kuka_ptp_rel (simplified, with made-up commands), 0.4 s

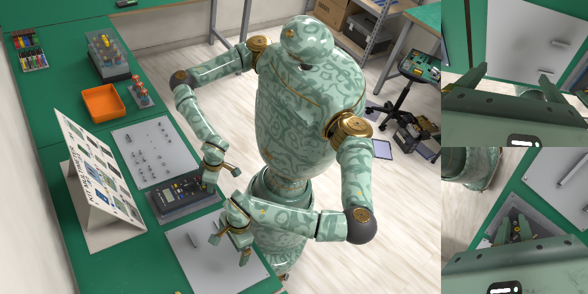R joints 89 9 -97 98 110 -100 -16, 417 20 862, 0 0 -100, 69 73 0, 19. L joints 100 53 -97 102 121 -101 78, 497 278 927, 0 0 -100, -4 -100 0, 110. Torso joints 289. Base. Camera 881 688 1953, -40 -55 -73, -85 52 8

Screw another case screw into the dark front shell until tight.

R: PTP_REL {A1 -3.72, A2 1.17, A3 4.07, A4 0.99, A5 -0.70, A6 -5.15, A7 -40.44}
